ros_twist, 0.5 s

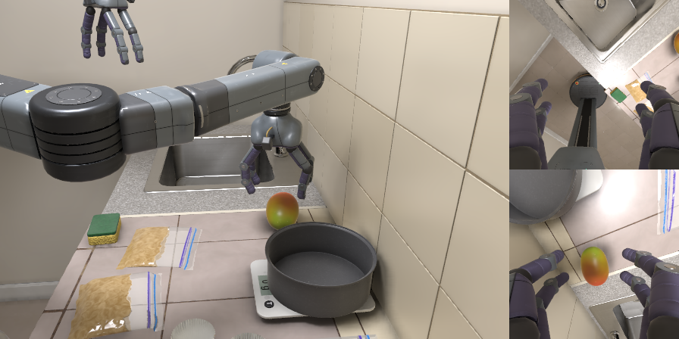R 606 -569 135, 7 1 -100, -41 91 -2, 97, tips 22 -60 176, 22 57 176, -22 57 176, -22 -56 176. L 529 -78 398, 0 0 -100, 0 -100 0, 151, tips 22 88 176, 22 -88 176, -22 -88 176, -22 88 176. Camera -82 -1066 536, 71 58 -39, 63 -77 0

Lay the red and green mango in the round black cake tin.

right_twist: {linear: {x: 0.105, y: 0.050, z: -0.052}, angular: {x: -0.02, y: 0.14, z: 0.23}}
right_gripper: {position: 0.101}
right_thumb: {thumb_x: 0.000, thumb_y: 0.000, thumb_z: 0.000}
right_index: {index_x: 0.000, index_y: 0.000, index_z: 0.000}
right_middle: {middle_x: 0.000, middle_y: 0.000, middle_z: 0.000}
right_ring: {ring_x: 0.000, ring_y: 0.000, ring_z: 0.000}
left_twist: {linear: {x: 0.000, y: 0.000, z: 0.000}, angular: {x: 0.00, y: 0.00, z: 0.00}}
left_gripper: {position: 0.151}
left_thumb: {thumb_x: 0.000, thumb_y: 0.000, thumb_z: 0.000}
left_index: {index_x: 0.000, index_y: 0.000, index_z: 0.000}
left_middle: {middle_x: 0.000, middle_y: 0.000, middle_z: 0.000}
left_ring: {ring_x: 0.000, ring_y: 0.000, ring_z: 0.000}
